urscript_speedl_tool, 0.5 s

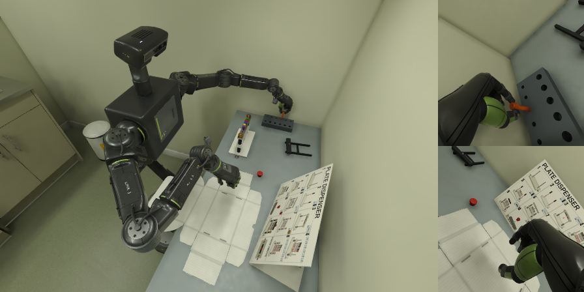R 49 724 486, 0 100 0, 100 0 1, 28, tips 15 17 124, 15 76 125, 6 43 74, -10 40 66, -21 39 59. L 432 803 1093, 4 98 20, -98 0 17, 3, tips 15 -35 125, 15 -62 125, 7 -44 74, -10 -40 66, -21 -39 59. Base. Camera 897, 1 72 70, 100 -1 0

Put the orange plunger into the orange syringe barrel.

speedl(in_tool([0.000, 0.000, 0.000, 0.00, 0.00, 0.00]), a=5) # right
rq_move(182) # right
set_thumb([0.000, 0.000, 0.000]) # right
set_index([0.000, 0.000, 0.000]) # right
set_middle([0.000, 0.000, 0.000]) # right
set_ring([0.000, 0.000, 0.000]) # right
set_little([0.000, 0.000, 0.000]) # right
speedl(in_tool([-0.012, 0.003, -0.074, 0.00, 0.00, 0.03]), a=5) # left
rq_move(255) # left
set_thumb([0.001, -0.013, -0.005]) # left
set_index([0.002, 0.014, -0.003]) # left
set_middle([0.000, -0.001, -0.010]) # left
set_ring([0.000, 0.000, -0.009]) # left
set_little([0.001, -0.001, -0.008]) # left
set_base([0.000, 0.000, 0.000])
